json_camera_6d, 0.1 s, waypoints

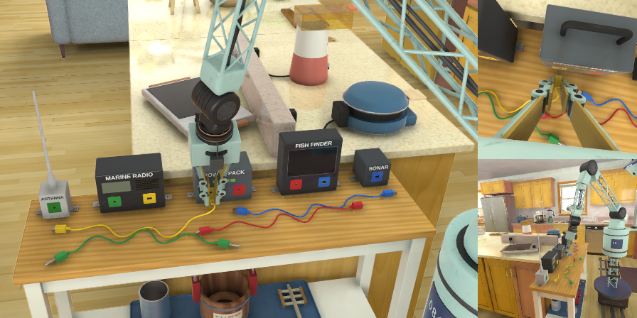R -74 99 1466, -6 69 72, 98 -8 16, 14. Base. Camera 916, 1 -85 -53
{"arm": {"position": [-0.074, 0.099, 1.466], "rotation": [-0.172, -0.722, 0.670, 0.983, -0.082, 0.164], "gripper": 0.014}, "base": [0.000, 0.000, 0.000]}

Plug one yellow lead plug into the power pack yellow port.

{"arm": {"position": [-0.076, 0.091, 1.479], "rotation": [-0.162, -0.725, 0.669, 0.985, -0.075, 0.157], "gripper": 0.000}, "base": [0.000, 0.000, 0.000]}
